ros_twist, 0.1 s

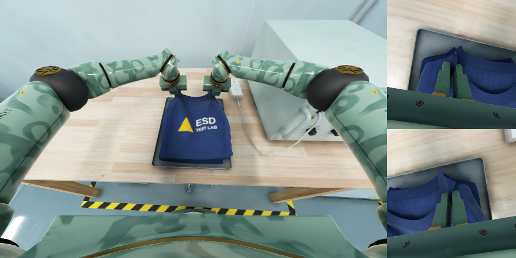R 647 -92 101, 34 5 -94, -1 -100 -6, 5. L 656 79 100, 34 -6 -94, -4 -100 5, 7. Base. Head 0 56. Camera 149 0 535, 57 0 -82, 0 -100 0

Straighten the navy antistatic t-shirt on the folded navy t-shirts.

right_twist: {linear: {x: 0.017, y: 0.002, z: -0.045}, angular: {x: 0.01, y: 0.10, z: 0.00}}
right_gripper: {position: 0.005}
left_twist: {linear: {x: 0.010, y: -0.004, z: -0.042}, angular: {x: 0.01, y: 0.06, z: 0.01}}
left_gripper: {position: 0.006}
cmd_vel: {linear: {x: 0.000, y: 0.000}, angular: {z: 0.00}}
head: {pan: 0.00, tilt: 0.00}
